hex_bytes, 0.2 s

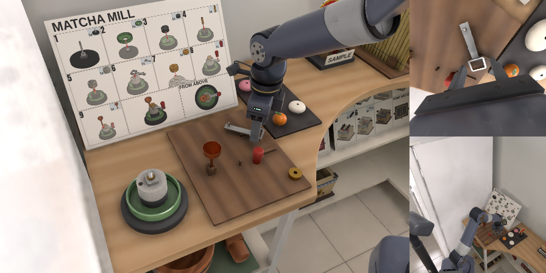R 139 555 581, 1 100 0, 35 0 94, 56. Camera 596, 1 71 70, 100 -1 0

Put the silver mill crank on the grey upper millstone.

80A8038578008008007D0
